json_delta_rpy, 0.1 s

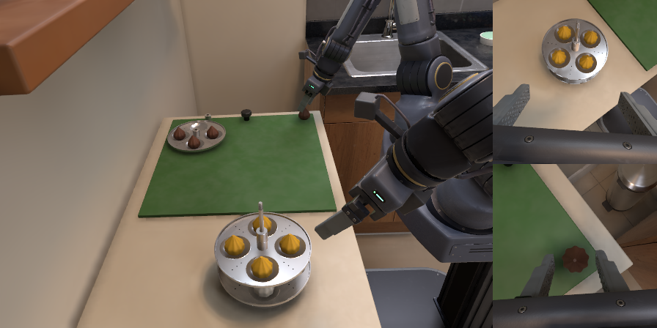R 353 -387 64, 37 -24 -90, -54 -84 0, 50. L 381 370 283, 44 -37 -82, -64 -77 0, 110. Base. Camera 496 783 659, 5 -81 -58, -100 -2 -6

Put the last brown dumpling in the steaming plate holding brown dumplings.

{"right": {"position": {"x": -0.3, "y": -0.4, "z": -5.1}}, "left": {"position": {"x": -0.3, "y": -0.5, "z": 0.2}}}
